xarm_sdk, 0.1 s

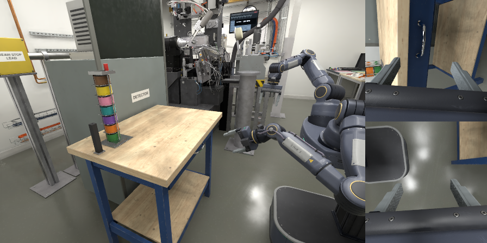R 375 -145 931, 8 24 -97, 100 0 8, 87. L 526 265 809, 85 -15 -51, -51 0 -86, 93. Base. Camera 396 1065 1247, 42 -83 -37, -90 -44 -3
right.set_servo_cartesian([374.7, -145.1, 931.2, 175.2, -14.0, 91.1])
right.set_gripper_position(676)
left.set_servo_cartesian([525.5, 264.6, 809.4, -120.6, -4.7, -97.5])
left.set_gripper_position(719)
base.move(0.0, 0.0, 0.0)

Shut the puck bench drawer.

right.set_servo_cartesian([374.3, -145.3, 931.9, 175.2, -14.0, 91.2])
right.set_gripper_position(850)
left.set_servo_cartesian([506.4, 265.0, 827.3, -124.3, -4.9, -96.7])
left.set_gripper_position(848)
base.move(0.1, 0.0, 0.0)
